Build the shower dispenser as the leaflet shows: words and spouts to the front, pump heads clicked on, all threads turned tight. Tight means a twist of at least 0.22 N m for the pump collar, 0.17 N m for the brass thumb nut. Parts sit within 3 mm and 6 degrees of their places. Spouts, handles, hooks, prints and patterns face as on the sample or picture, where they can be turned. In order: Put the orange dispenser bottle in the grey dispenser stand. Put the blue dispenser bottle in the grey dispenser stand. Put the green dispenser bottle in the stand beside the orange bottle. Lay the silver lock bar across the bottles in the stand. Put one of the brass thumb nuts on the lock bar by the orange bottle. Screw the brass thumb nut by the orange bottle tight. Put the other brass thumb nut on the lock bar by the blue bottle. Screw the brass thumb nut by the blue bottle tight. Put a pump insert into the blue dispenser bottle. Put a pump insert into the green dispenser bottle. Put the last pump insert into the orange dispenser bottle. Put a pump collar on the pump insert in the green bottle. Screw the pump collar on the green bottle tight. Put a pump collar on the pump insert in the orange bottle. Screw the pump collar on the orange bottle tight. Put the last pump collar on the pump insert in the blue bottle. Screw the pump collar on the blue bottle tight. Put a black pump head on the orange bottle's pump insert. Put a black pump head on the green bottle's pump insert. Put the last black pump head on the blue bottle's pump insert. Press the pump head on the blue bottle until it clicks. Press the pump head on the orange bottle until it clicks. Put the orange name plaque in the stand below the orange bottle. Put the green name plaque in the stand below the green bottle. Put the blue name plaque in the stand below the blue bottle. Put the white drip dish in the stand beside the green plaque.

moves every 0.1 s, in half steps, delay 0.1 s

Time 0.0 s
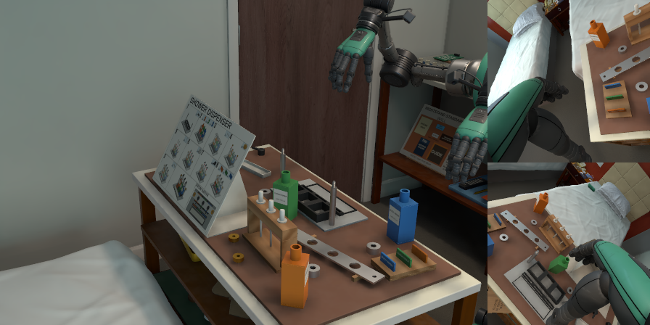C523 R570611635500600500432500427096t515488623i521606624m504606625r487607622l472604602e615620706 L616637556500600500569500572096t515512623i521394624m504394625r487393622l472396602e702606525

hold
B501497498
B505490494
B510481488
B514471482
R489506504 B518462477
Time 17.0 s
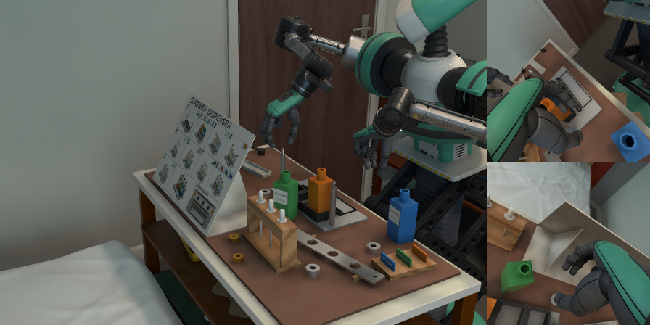C523 R519647634499600500405499469037t515521624i524573625m506573625r490540567l479539560e535594727 L580652591500600499516499401037t515479625i524427626m506427625r490460566l479460559e657620538

R480480609500470500500e555498632 L567496460501568497500
R478484608500470500500e557534625 L559500462501566497500
R473488607500472500500e560558615 L541518472499556498500
R472492608502472499500e565568603 L522534484499542498500
R472494608502470499500 L509526495499524498500
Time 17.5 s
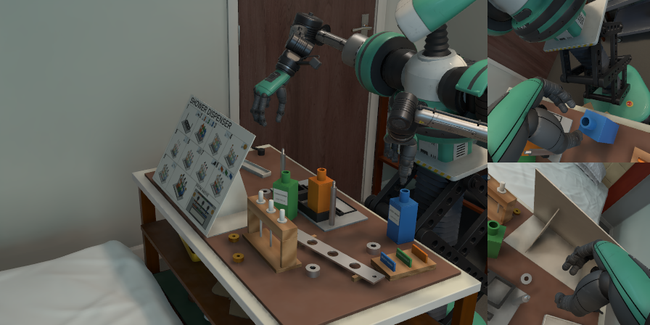C523 R513643663499600500417499444037t515521624i524573625m506573625r490540567l479539560e551603761 L593656583500600500463500407037t515479625i524427626m506427625r490460566l479460559e658621538

R470496608502470499500
R470496608500472500500
R472496608500472500500
R472496608502470499500 L502500499
R472496603503472501500
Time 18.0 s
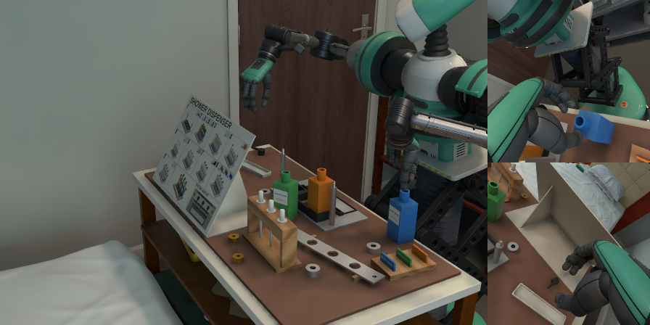C523 R505642692500600499435499424037t515521624i524573625m506573625r490540567l479539560e569619775 L593657583500600500460500408037t515479625i524427626m506427625r490460566l479460559e657621538

R478498583503478501500 L500500500
R485498557502484499500
R491498530502490499500
hold
hold
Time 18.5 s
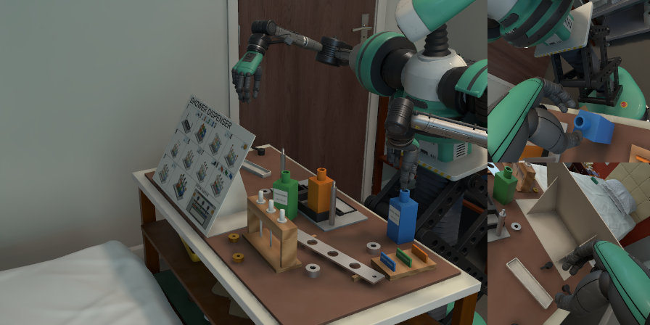C523 R502641706500600500446500416037t515521624i524573625m506573625r490540567l479539560e573623777 L593657583500600500460500408037t515479625i524427626m506427625r490460566l479460559e657621538

hold
hold
hold
L501518502500502500500
L501536502
L501538502
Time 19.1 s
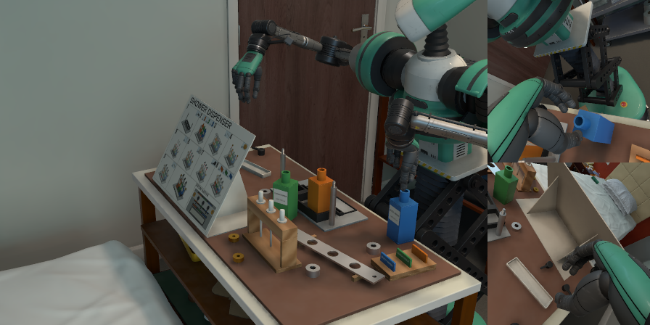C523 R502641706500600500446500416037t515521624i524573625m506573625r490540567l479539560e573623777 L593660583501600500459500409037t515479625i524427626m506427625r490460566l479460559e657622539

L500532500t500497500i500504500m500502500
L500520500t500494500i500506500m500505500
L500508500i500506500
Lt500495500i500506500m500505500
Lt500495500i500506500m500505500
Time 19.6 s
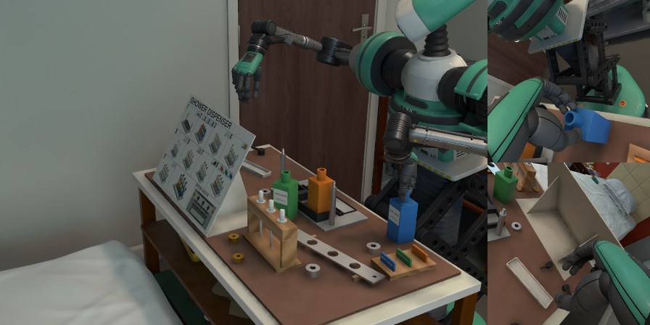C523 R502641706500600500446500416037t515521624i524573625m506573625r490540567l479539560e573623777 L593666583501600500459500409026t515474625i524433626m506432625r490460566l479460559e658623539

Lt500496500i500506500m500505500
Lt500496500i500507500m500505500
Lt500501499i500501499m500505500
Lm500505500
L500496500500498500500t500496499i499504499m500500499
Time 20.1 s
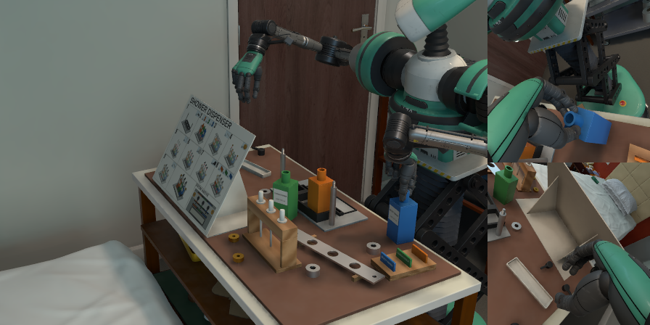C523 R502641706500600500446500416037t515521624i524573625m506573625r490540567l479539560e573623777 L593666584500600500459500409018t515472625i524439626m506439625r490460566l479460559e658623539

L497478503500484500500t501487498i499508499m500502499r500499499
L493460511501468502500t501481495i498511497m500505497r500500497l500500497
L479466526501452502500
L466480538500440500500t503483495i498511496m500507497r500500497
L458490545500436500500t503481494i498512496m499508496r500500497l501500498
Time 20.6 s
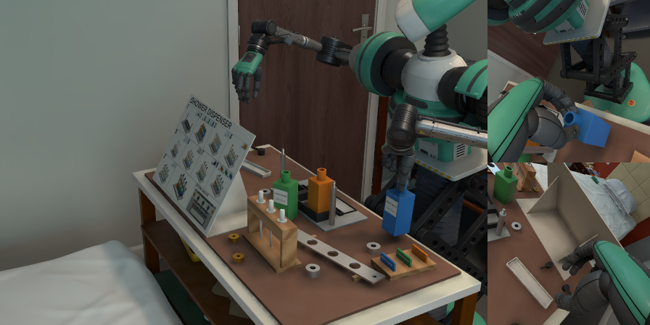C523 R502641706500600500446500416037t515521624i524573625m506573625r490540567l479539560e573623777 L590660587500600500486500401015t514469624i524440626m506439625r491460563l479460556e661621539

L455494548500434500500t504479493i497513495m499509496l501499498
L453494551501434502500t504478492r500500497l500499498
L455492550501434502500i497513495l500500498e491492499
L455492550501434502500i497514495r500499497l500500498e483490499
L458494551501434502500
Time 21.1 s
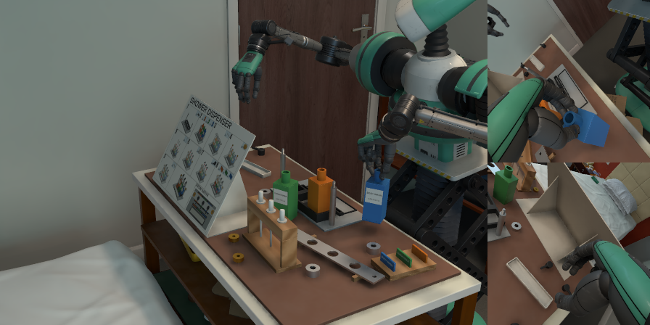C523 R502641706500600500446500416037t515521624i524573625m506573625r490540567l479539560e573623777 L578658600501600500546499411014t515469624i524440626m506440625r491460559l479460553e658620539

L458494553501434502500
L459494555499434503500t503479493r499499499l500499499
L461490555499432503500
L461490555501432502500
L461490556501434502500r500499499l500499499e391490520
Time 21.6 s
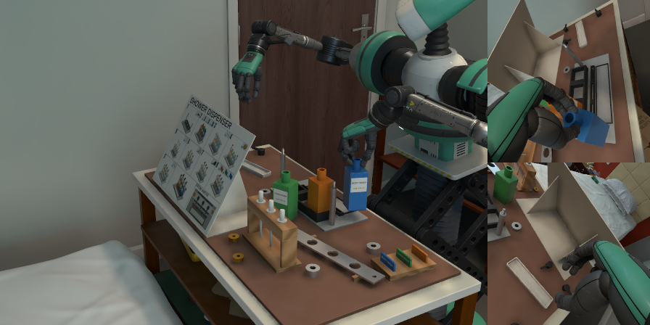C523 R502641706500600500446500416037t515521624i524573625m506573625r490540567l479539560e573623777 L567656615501600500589499454014t515469624i524440626m506439625r490459557l478459552e640620540

L461492556501434502500e379484535
R500500500 L460492553499434503500
L457490549499434503500
L456492546500434500500
L455492544500434500500e398476583
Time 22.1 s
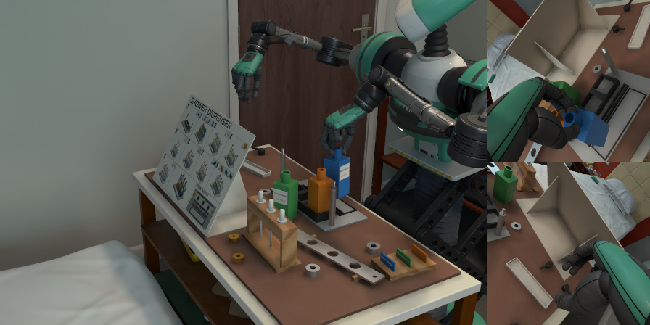C523 R501641706500600500446500416037t515521624i524573625m506573625r490540567l479539560e573623777 L555654629500600500599500514014t515469624i524440626m506440625r490458556l478458551e607616554

L452492541500434500500e415450588
L449492537501434502500e432430589
Re503494501 L446492534501434502500e446424593
L445494530500434500500e458426598
L443492527500434500500e465438601
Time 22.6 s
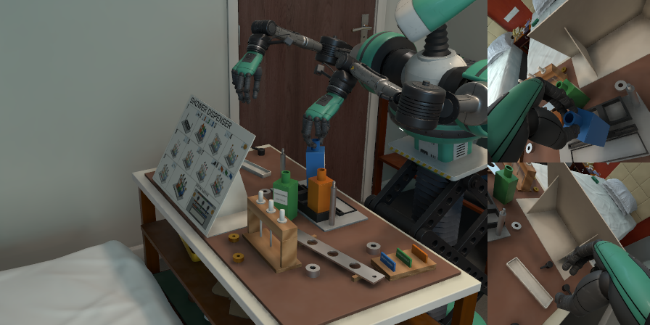C523 R502641706500600500446500416037t515521624i524573625m506573625r490540567l479539560e573622777 L541652639500600500572500569014t515469624i524440626m506440625r490458556l478458551e590599579

L445498524501436502500e469474594
L459512515501444502500e472508576
L477526507500454500500e480522550
L490520503500474500500
L498506501501492502500
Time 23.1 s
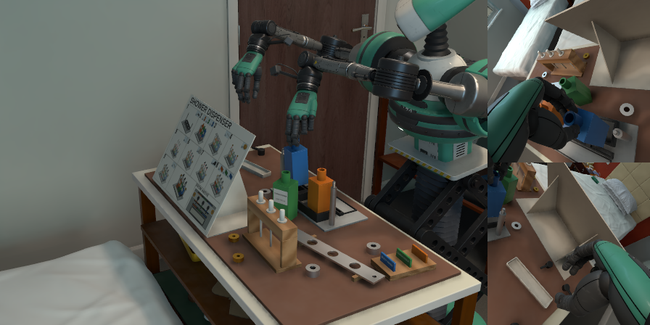C523 R501642706500600500446500416037t515521624i524573625m506573625r490540567l479539560e573623777 L530656643500600500528500596014t515469624i524440626m506440625r490458556l478458551e583599597

Li497516494m500508497r500499500
hold
L498500501
L492506502495500497500
L487512504492498496500
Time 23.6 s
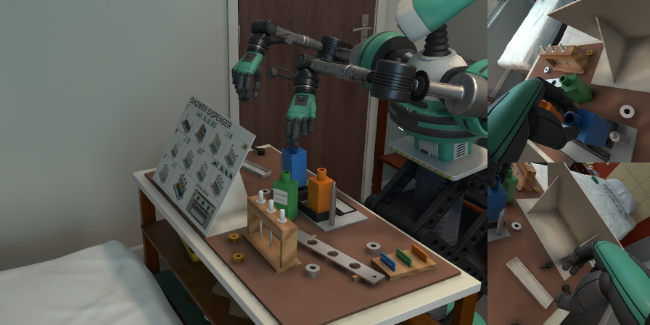C523 R502641706500600500446500416037t515521624i524573625m506573625r490540567l479539560e573623777 L530656643499600500527501596014t514469624i524440626m506440625r490457556l478458551e583599598

L487510506495500497500
L491506505
L496504501501500502500
L498504501501500504500
L504506499502500506500
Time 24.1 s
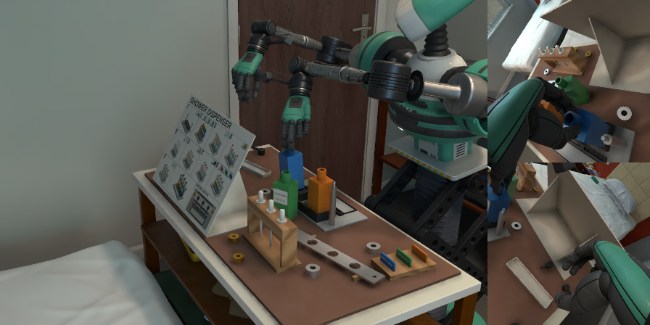C523 R502641706500600500446500416037t515521624i524573625m506573625r490540567l479539560e573623777 L527659644500600496527503596014t514469624i524440626m506440625r490457556l478458551e582601601

L511508496502500508500
L515508495503500510500
L517508495503500510500
hold
L504500499
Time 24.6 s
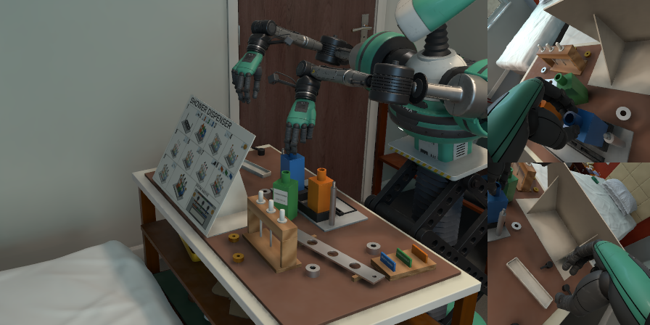C523 R502641706500600500446500416037t515521624i524573625m506573625r490540567l479539560e573623777 L530661643493600499527503596014t514469624i524440626m506440625r490457556l478458551e583601596

hold
hold
L500512500e497514499
L499524498t503484495i498512496m500506498e494534496
L501520497t501494499i499504499m500502500e496528495
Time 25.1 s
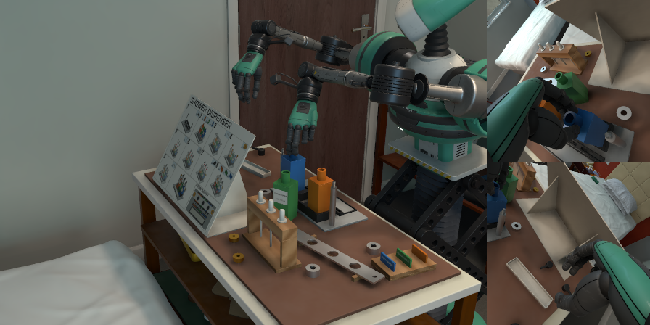C523 R502641706500600500446500416037t515521624i524573625m506573625r490540567l479539560e573623777 L530663643493600499527503596014t514469624i524440626m506440625r490457556l478458551e582604596

Lt500501500i500499500m500499500
Lt500501500i500499500m500499500
L501502502t500501500i500498500m500498500
Lt500502500i500498500m500497500
Lt500505500i499493500m500494500r500501501l500501501
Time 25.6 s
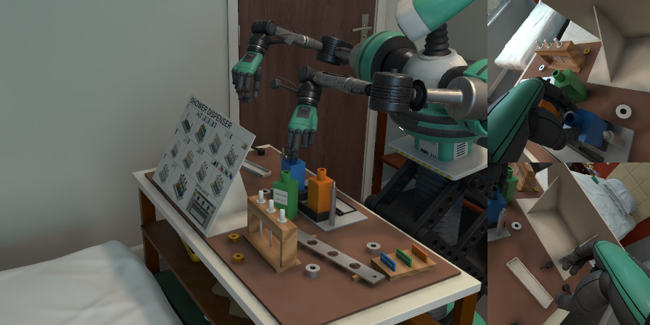C523 R502641706500600500446500416037t515521624i524573625m506573625r490540567l479539560e573622777 L530664643493600499527503596019t514472625i524437626m506437625r490457556l478458551e582606595

Lt500509500i499488499m500490500r500503503l500500503
Lt501506500i500491499r500502506l500501504
Li500496499l501502506
Lr500500503
Lr500500502l500500502
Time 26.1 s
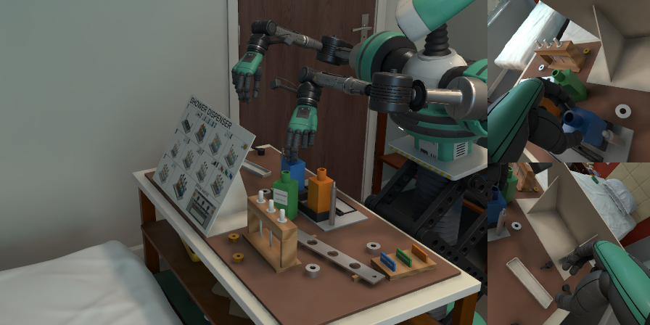C523 R502641706500600500446500416037t515521624i524573625m506573625r490540567l479539560e573622777 L530664643493600499527503596037t515479625i524427625m506427625r490460562l478460557e582606595

L500496500r500500502l500500502
L501478497500506500500r500500502
L501458497500516500500r500500502l501501502
L498458492498536501500r500500502
L496470489497556499500
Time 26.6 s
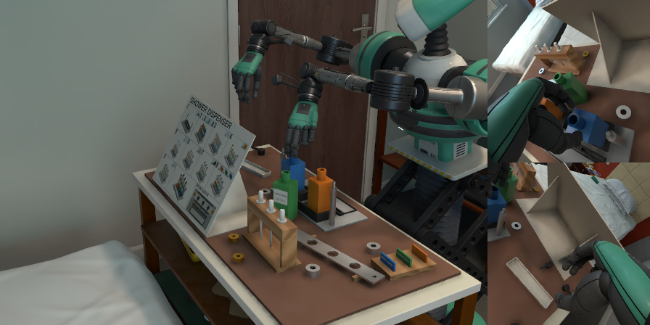C523 R501641706500600500446500416037t515521624i524573625m506573625r490540567l479539560e573622777 L530659643493600499535503594037t515480625i524427625m506427625r490460565l479461560e584602592

L495482478497564499500
L493488471497566499500e536482423
L492492467497566499500e541486424
L492494467497564499500e543498425
L492492467497564499500e546504428
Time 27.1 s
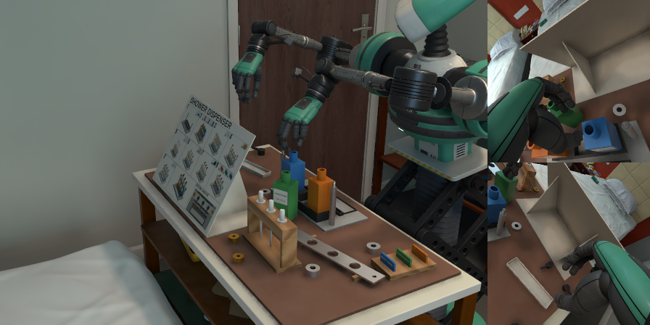C523 R502642706500600500446500416037t515521624i524573625m506573625r490540567l479539560e573623777 L528655636494600500582504557037t515480625i524427625m506427625r490460566l479461560e593598573

L493494464499566498500e553506429
L493494464499566498500
L491494465497566499500
L489494466498566501500
L491496465497564499500
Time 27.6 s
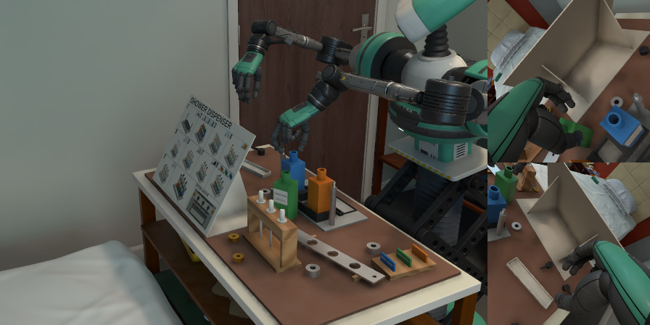C523 R502641706500600500446500416037t515521624i524573625m506573625r490540567l479539560e573623777 L526653627497600501600504498037t515480625i524427625m506427625r490460566l479461560e607602557

L491494465497564499500e531520471
L491494465497566499500e521520481
L492496467497566499500e509528489
L492498469497566499500e499532496
L493502471497568499500e490534503
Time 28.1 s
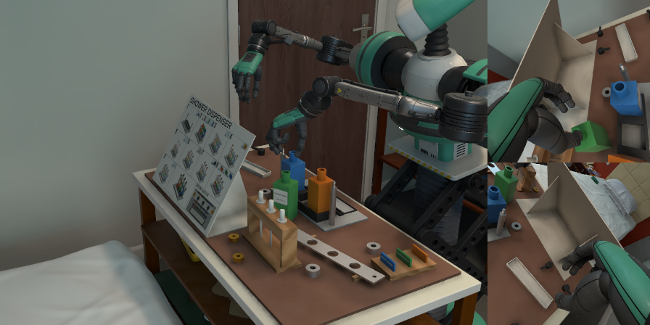C523 R502641706500600500446500416037t515521624i524573625m506573625r490540567l479539560e573623777 L524652618499600501581502441037t515480625i524427625m506427625r490460566l479461560e611609552

L495508477497566499500e479532513
L498522488497556499500e476530516
L499528496500544500500e476524518
L499522498500526500500
L499506498498510501500
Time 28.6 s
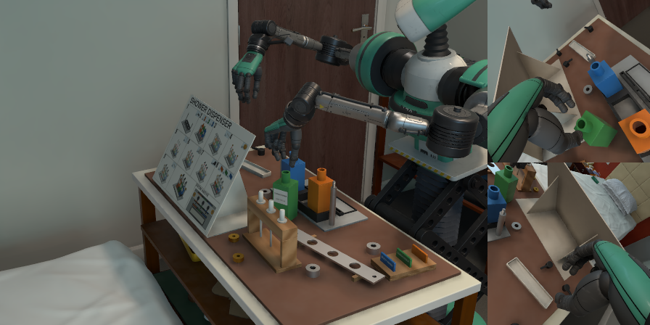C523 R501641706500600500446500416037t515521624i524573625m506573625r490540567l479539560e573622777 L523657614500600500543501410037t515480625i524427625m506427625r490460566l479461560e606616556

hold
hold
L500518500
L501536497
L501540497
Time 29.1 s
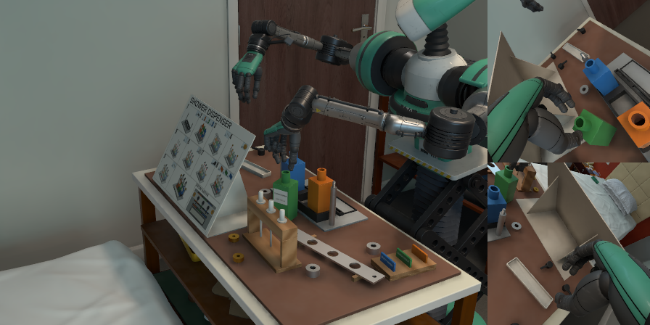C523 R502641706500600500446500416037t515521624i524573625m506573625r490540567l479539560e573622777 L523660613500600499541500409037t515480625i524427625m506427625r490460566l479461560e606618556

L502534499t500496500i500502500m500503500
L500520500t500494500i500504500m500505500
L500508500
Lt500495500i500504500m501505500
Lt500495500i500504500m501505500
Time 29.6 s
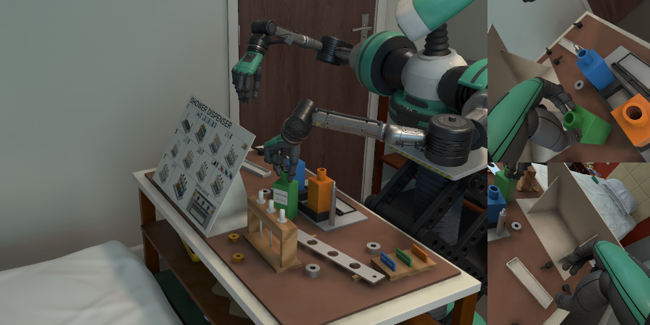C523 R502641706500600500446500416037t515521624i524573625m506573625r490540567l479539560e573622777 L523666613500600500541500409028t515474625i524431625m506432625r490460566l479461560e606620556

Lt500495500i500504500m500505500
Lt500495500i500504500m500505500
Lt500500499i500504501m500501500
Li500504500
L500496500500496500500t500495499i500501500m500503499
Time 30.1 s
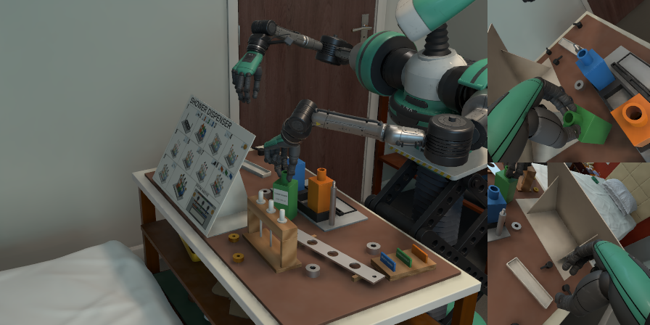C523 R502641706500600500446500416037t515521624i524573625m506573625r490540567l479539560e573622777 L523666613500600500541500409019t515471625i524436626m507436626r490460566l479461560e606620556

L500476500500484500500t501485497i499503499m499507498r500500498l500500498
L501452502500468500500t501484496i499503498r500500497l500500497
L500442506500450500500t501485496i499506498m500508497e522452483
L501440510500438500500t501484495i499508497m500509496r500500497l501500497e519440488
L502440514500434500500t501483494i499509497m500510495r500500497
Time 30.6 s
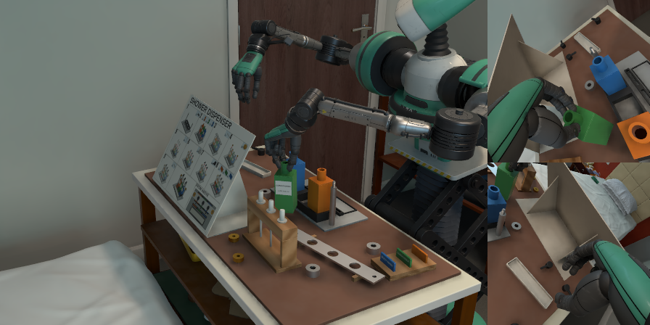C523 R502642706500600500446500416037t515521624i524573625m506573625r490540567l479539560e573623777 L523656614500600499565499424016t516468624i524436625m506437626r490460563l479461557e610611553

L503442516502432499500t501481493i499510497m499511495l501499498
L507448517502432499500t501479493r500500497l500500498
L512452519500432500500t500480493l500500498
L519456521500432500500r500499497l500500498e500440519
L527462525502432499500e494440527
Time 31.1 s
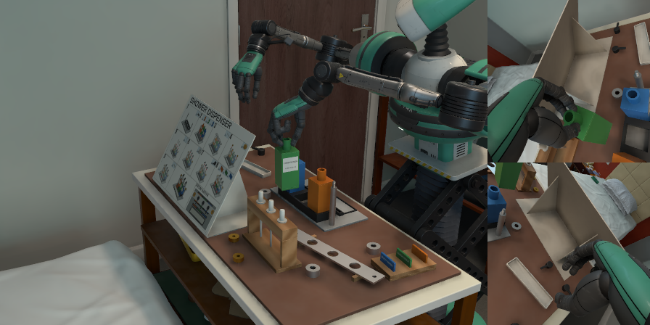C523 R502641706500600500446500416037t515521624i524573625m506573625r490540567l479539560e573622777 L525642618500600500597500477015t516467624i524437625m505438625r491460559l479460554e611596555

L534468527502432499500
L538474528500432500500i498510497r499499499l500499499
L538484526500434500500
L535496523501434497500e473466548
L529510518501432497500r500499499l500499499e469472554
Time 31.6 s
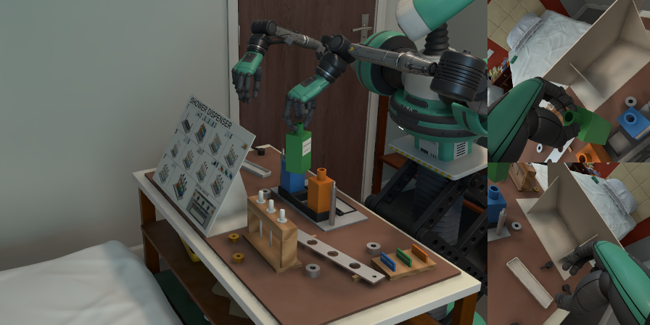C523 R502641706500600500446500416037t515521624i524573625m506573625r490540567l479539560e573622777 L534636625499600501592501539015t516467624i524437625m505438625r490459557l479459552e606584565

L521522514499432498500e463484556
L514534510499432498500e459496555
L509544508501432497500e458506553
L503552503502434499500e459518549
L501558502500434500500e460526546
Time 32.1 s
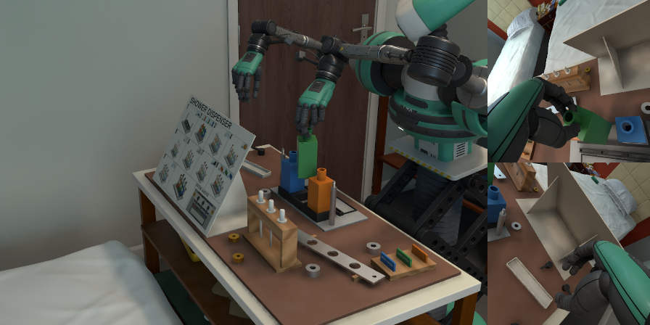C523 R502641706500600500446500416037t515521624i524573625m506573625r490540567l479539560e573623777 L538644628500600501550499586015t516467624i524437625m505438625r490458556l478458551e596584579

L500556500500440500500
L500550500500452500500e475520533
L502530499500472500500e486508523
hold
hold
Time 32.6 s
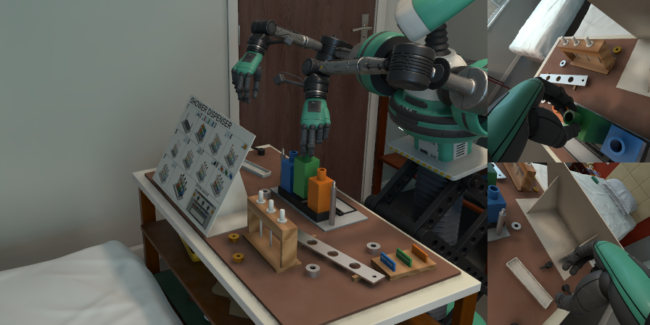C523 R501642706500600500446500416037t515521624i524573625m506573625r490540567l479539560e573623777 L538656628499600500511500599015t516467624i524437625m505438625r490458556l478458551e590588587

hold
hold
Lt499481493r500499500
L495502504498500492500
L487504506492500482500e478528528
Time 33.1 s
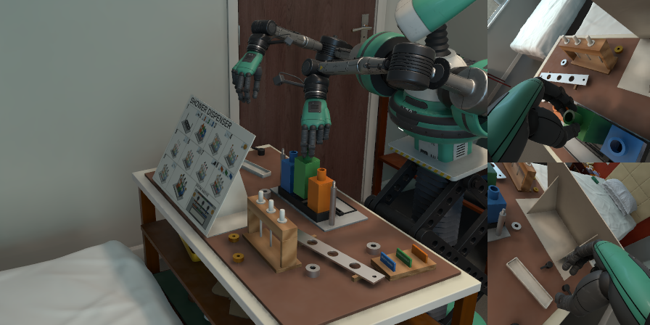C523 R502641706500600500446500416037t515521624i524573625m506573625r490540567l479539560e573623777 L538656628500600500511500599015t515467624i524437625m505438625r490457556l478458551e590588588

L487508506489500478500e473538534
L491512505491500484500e481532525
L495510504e486524515
L492502502499500498500
L494502502501500502500
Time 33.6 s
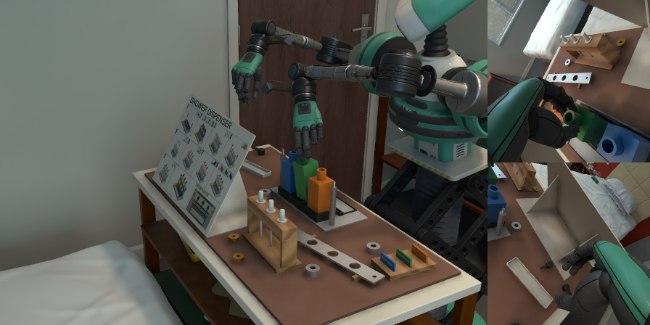C523 R501641706500600500446500416037t515521624i524573625m506573625r490540567l479539560e573622777 L536658629513599493511505599015t515467624i524437625m505438625r490457556l478458551e585595593

L501504502501500504500
L504504499502500506500
L510506497502500508500
L513510496502500508500
L515514493502500508500
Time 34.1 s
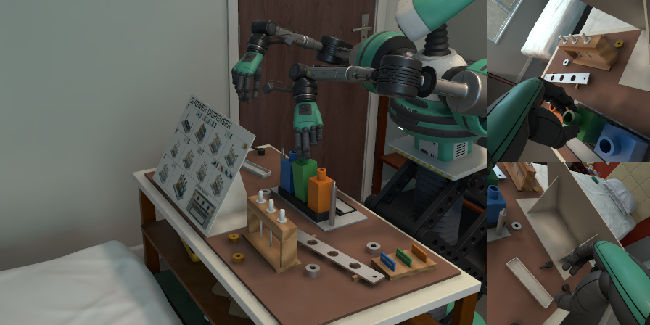C523 R502641706500600500446500416037t515521624i524573625m506573625r490540567l479539560e573622777 L536659629508600495511504599015t514468624i524438625m505438625r490457556l478458551e586595591

L513514494502500506500
L507514496503500501500
hold
hold
L502504499e503494501
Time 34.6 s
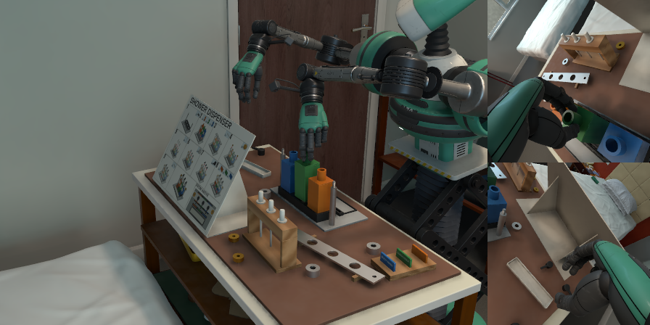C523 R502641706500600500446500416037t515521624i524573625m506573625r490540567l479539560e573622777 L538659628504600496510503599014t514468624i524438625m505438624r490457556l478458551e587595588

L504494499e504480507
L502488499e506480504
L500480500e506478506
Lt502480494i498510497e506482504
L502494499
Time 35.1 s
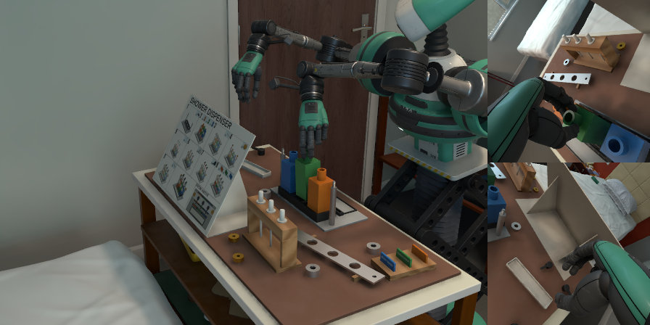C523 R502642706500600500446500416037t515521624i524573625m506573625r490540567l479539560e573623777 L538656628505600497511503599015t514468624i524438625m505438625r490457556l478458551e588590589

hold
hold
L492506502501504496500e494514502
L484512503502508493500e492522501
L486512502501508496500e492522501
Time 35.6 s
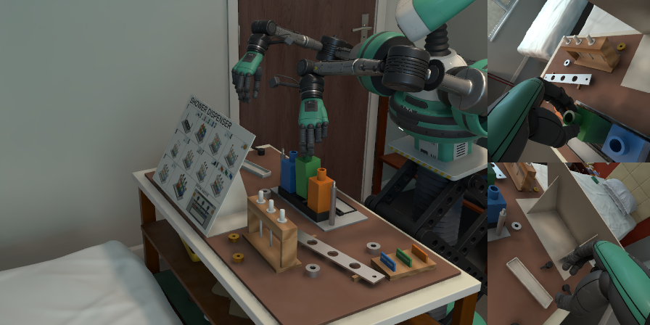C523 R502642706500600500446500416037t515521624i524573625m506573625r490540567l479539560e573623777 L537657628507600497513502599015t515468625i524438625m505438625r490457556l478458551e587592590

L490508503e495518497
L495506504501500502500e496510501
L498502501501500504500e503492501
L506506498502500506500e507484496
L511508496502500508500e509486489
